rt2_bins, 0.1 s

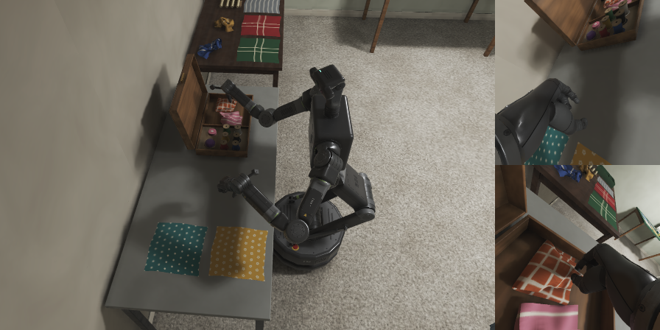R 537 -516 858, 0 0 -100, -7 -100 0, 0, tips 16 42 122, 17 57 124, 7 45 62, -10 43 56, -22 42 51. L 458 252 952, 0 0 -100, -71 71 0, 22, tips 15 -21 125, 15 -72 126, 7 -44 74, -10 -40 66, -21 -39 59. Base. Camera 288 1175 2336, 6 -62 -78, -100 -7 -2

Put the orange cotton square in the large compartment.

0 128 128 131 128 128 128 255 128 128 128 128 128 128 128 128 128 128 128 128 128 128 128 128 128 128 128 128 128 197 128 128 128 128 128 128 128 128 128 128 128 128 128 128 128 128 128 128
